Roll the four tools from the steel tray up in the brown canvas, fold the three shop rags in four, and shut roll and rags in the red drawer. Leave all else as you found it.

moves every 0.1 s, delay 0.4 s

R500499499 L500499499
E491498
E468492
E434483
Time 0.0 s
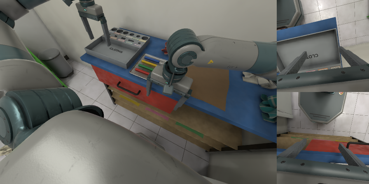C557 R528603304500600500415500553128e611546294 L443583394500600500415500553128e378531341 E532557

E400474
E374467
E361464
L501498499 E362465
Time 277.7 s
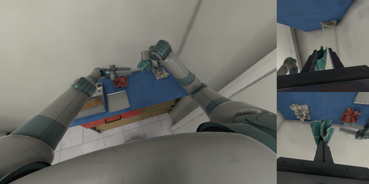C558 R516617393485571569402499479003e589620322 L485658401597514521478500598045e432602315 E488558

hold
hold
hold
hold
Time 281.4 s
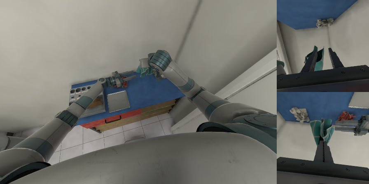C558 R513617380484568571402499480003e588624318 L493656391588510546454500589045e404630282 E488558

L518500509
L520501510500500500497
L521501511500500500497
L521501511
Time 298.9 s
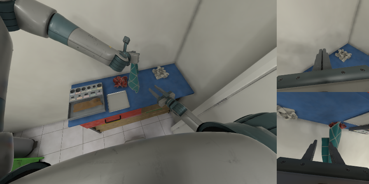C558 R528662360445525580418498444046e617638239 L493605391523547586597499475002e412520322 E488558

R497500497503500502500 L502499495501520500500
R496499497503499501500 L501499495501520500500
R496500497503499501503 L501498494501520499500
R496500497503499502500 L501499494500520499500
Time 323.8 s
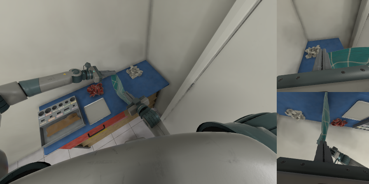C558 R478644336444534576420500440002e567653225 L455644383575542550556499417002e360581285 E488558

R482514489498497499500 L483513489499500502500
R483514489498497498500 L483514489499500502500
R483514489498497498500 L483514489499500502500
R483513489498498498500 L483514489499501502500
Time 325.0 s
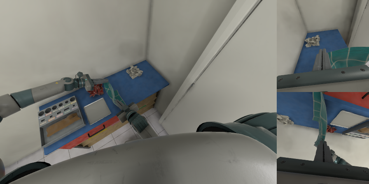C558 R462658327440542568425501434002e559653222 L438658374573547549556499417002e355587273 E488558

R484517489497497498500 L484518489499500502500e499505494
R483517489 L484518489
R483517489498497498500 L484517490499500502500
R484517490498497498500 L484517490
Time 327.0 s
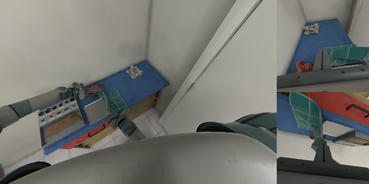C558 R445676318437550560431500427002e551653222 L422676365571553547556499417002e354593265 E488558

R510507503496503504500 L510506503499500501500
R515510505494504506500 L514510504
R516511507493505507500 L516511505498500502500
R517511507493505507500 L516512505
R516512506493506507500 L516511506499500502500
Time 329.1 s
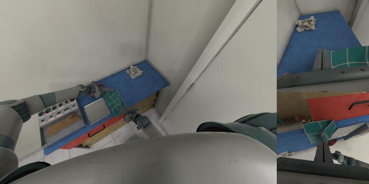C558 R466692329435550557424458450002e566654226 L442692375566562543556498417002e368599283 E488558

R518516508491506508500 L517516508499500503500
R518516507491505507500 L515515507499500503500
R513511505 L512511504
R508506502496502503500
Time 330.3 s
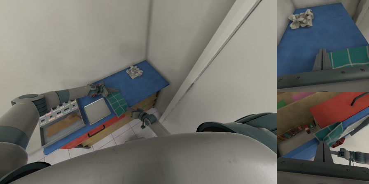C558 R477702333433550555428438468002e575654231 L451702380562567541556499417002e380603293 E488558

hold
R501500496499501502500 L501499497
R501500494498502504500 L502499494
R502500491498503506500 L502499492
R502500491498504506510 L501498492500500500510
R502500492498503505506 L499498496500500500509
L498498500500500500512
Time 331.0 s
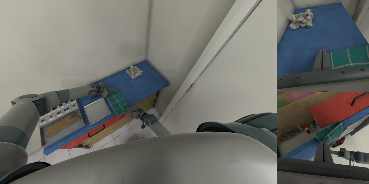C558 R477702333433550555428438468002e575654231 L451702379562567541556499417002e380603293 E488558

R502499498500500502506 L497498504
R502499499500500501512 L496499505500500500520
L497498506
R502498499500501500506 L496497505
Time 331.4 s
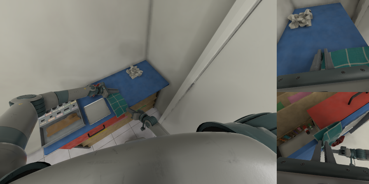C558 R477702331432548556430434472012e576653229 L451702377562567541556499417012e378602292 E488558

R506497495499503503500 L496490504
R510496491498505507505 L495483503500500500505e494484507
R513495488497507510500 L495477501e490478507
R515495486497508511506 L495474500e489476507
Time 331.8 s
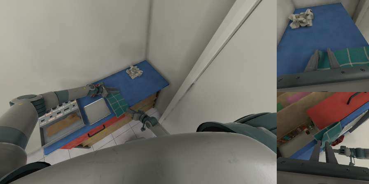C558 R477702330432547556432432473018e577653228 L450702379562567541556498417032e379603292 E488558

R515494486497509511500 L496473500e488477504
R514495486498509511503 L494473500e488477503
R507498486498509514500 L488475497499498501500e485475501
R500502487498510516503 L482475495499495501503
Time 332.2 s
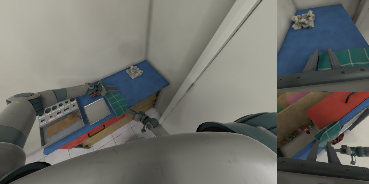C558 R480701329432544558434428477029e578652225 L449698380562567541556498417037e377599293 E488558

R494504488498510518500 L477477493499493501500
R491506488498510519503 L474477492499492501500
R490506488498510519500 L473477492499492501500
R490507487498510519500 L473477492499492501500
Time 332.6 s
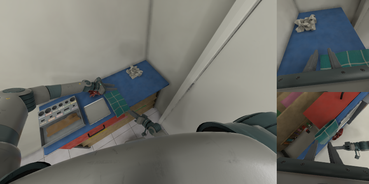C558 R483700325432539563440421484038e581650219 L447691380562567541556498417037e373591294 E488558

R491507487497510519500 L473477492499492501500
R491506487498510519505 L473477491499492501500
R491506487498510519500 L473477491499492502500
R491506487498510519503 L473478491499493502500
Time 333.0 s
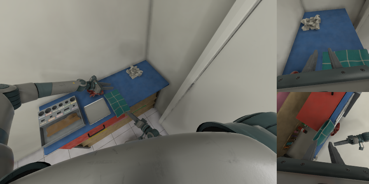C558 R481702321433526570457410492044e583650221 L439684378558568545563498422040e366582292 E488558

R491506487498510519500 L473478492499492502500
R492506488498510518500 L474479492498493501500
R494504490498507513500 L481483494499494501500
R497502494499504508500
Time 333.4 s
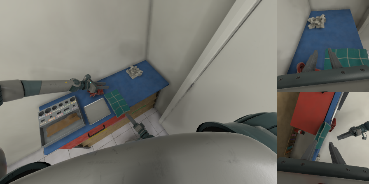C558 R478704318436516576474404498049e581651225 L431678376553569549569498428040e361572290 E488558

hold
hold
hold
hold
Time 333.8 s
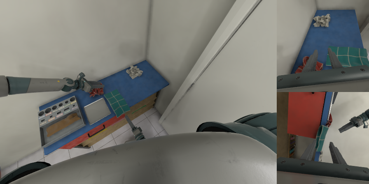C558 R475706314444504582495400502052e574653226 L422671374548571552575498434040e357562288 E488558

R497503503505501503509
R494506507509501506518
R491508510513501509500
R490507512514501509500
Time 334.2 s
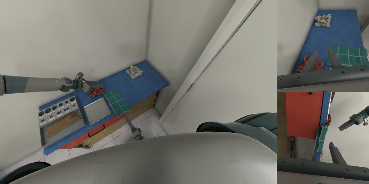C558 R475706313445503583498400502052e573653227 L421670373547571553576499435040e357561288 E488558

R490504512511501507500 L501499500
R491500513
R492499514
R493499515
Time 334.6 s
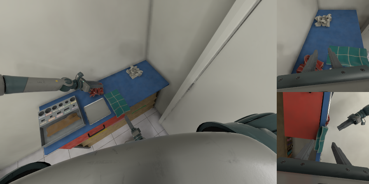C558 R473708315446494584503400495070e567655233 L421670374547571553576499435040e357561288 E488558

R492499515
R492498515500500500497
R495496510500500500497
R498493506500500500493
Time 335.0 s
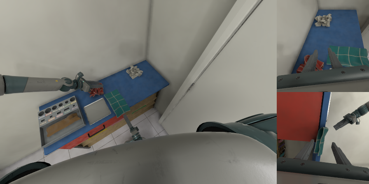C558 R470709319447483583509401486070e558656242 L421670373547571553576499435040e357560288 E488558

R501492500
R503493496500500500488
R504493494
R504494494500500500494
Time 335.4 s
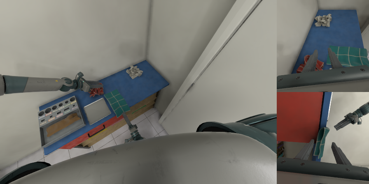C558 R468709323447483583509401485070e554656245 L421670373547571553576499435040e357560288 E488558

R502494496499500500500
R501494499498500499493
R500493501497500498500
R499493502496500497495
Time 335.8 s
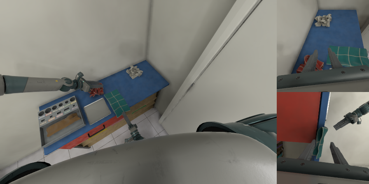C558 R468707323447483583509401486058e557656244 L421670373547571553576499435040e357560288 E488558

R499494503496500497500
R498495504495500497494
R498496506495500497500
R497496506495500497500
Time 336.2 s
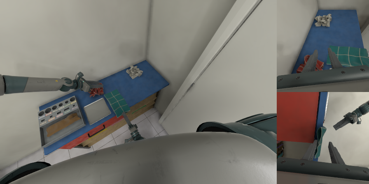C558 R468705323447485583508401487045e559656241 L421670373547571553576499435040e357561288 E488558

hold
hold
hold
hold
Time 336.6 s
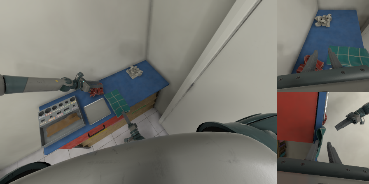C558 R467704324447491584505400492034e562656238 L421670373547571553576499435040e357561288 E488558

hold
R501501500500500500492
R500502500500499500483
R500504500
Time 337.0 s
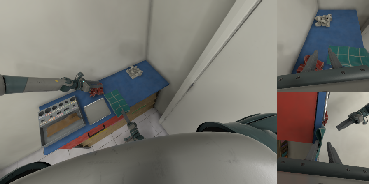C558 R467703325446495584503400495034e563656237 L421670373547571553576499435040e357561288 E488558

R500504500500500500492
R501505500
R500505499499500500495
R501505499
R500504499
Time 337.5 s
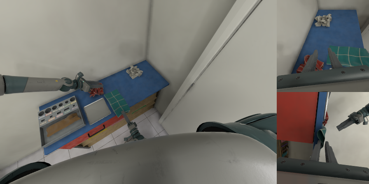C558 R466704325446495584503400495017e563656237 L421670373547571553576499435040e357561288 E488558

R501503500
hold
hold
hold
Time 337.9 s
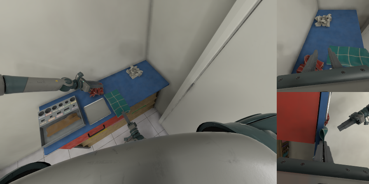C558 R466706325446495584502400496003e562656238 L421670373547571553576499435040e357561288 E488558

hold
R504497496498496499500
R506495492495493498500
R509493488493490496500
R510492486492488496500
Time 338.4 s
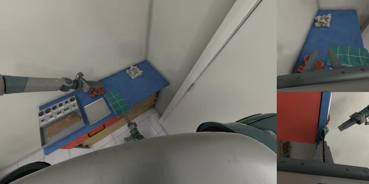C558 R466707325446496584502400496003e561656239 L421670373547571553576499435040e357561288 E488558

R510491485492488496500
R509491484491487496500
R509491485491488495500
R510491485491488495500
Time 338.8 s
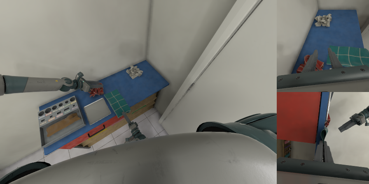C558 R468706324442500581500400501003e568655237 L421670373547571553576499435040e357561288 E488558

R509489486492490495500
R509486488492493496500
R507484488492495496500
R507483489492496496500
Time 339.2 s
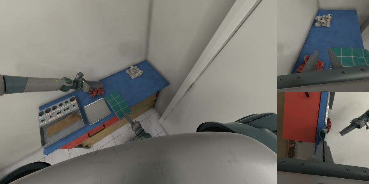C558 R470703320432511572495401510003e580653234 L421670373547571553576499435040e357561288 E488558

R507483489492497496500
R507483490492497496500
R508484490492497496500
R508484490491497496500
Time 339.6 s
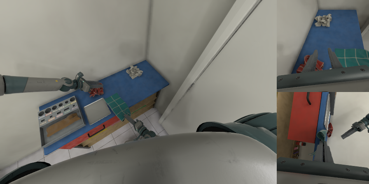C558 R472700316426521565488402518003e586651229 L421670373547571553576499435040e357561288 E488558

R508484490491497496500
R508484490491497496500
R509484490492497495500
R508485490492497496500
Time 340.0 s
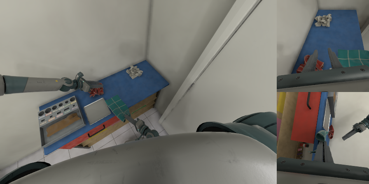C558 R474695313425530560483405526003e583649217 L421670374547571553576499435040e357561288 E488558

R506489492494498497500
hold
hold
R502498499
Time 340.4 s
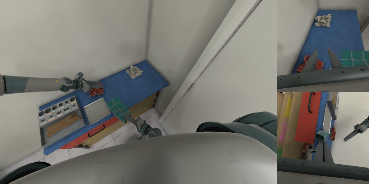C558 R476691310425537554479408534003e578646207 L421670374547571553576499435040e357561288 E488558

hold
hold
R504497496501502498500
R506494492502504496500
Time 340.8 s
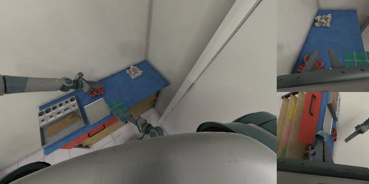C558 R478688308425543550475411539003e575645204 L421670374547571553576499435040e357561288 E488558

R508492488503505494500
R508491488503506493500
R504491495500504492500
R499490503496502492500
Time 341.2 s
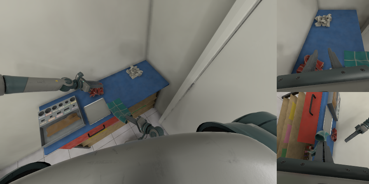C558 R478687308425543551475411539003e575645204 L421670374547571553576499435040e357561288 E488558

R494489510492500492500
R492489512490499493500e459508513
R491489513490499493500e468512523
R491489513489499493500e478515530
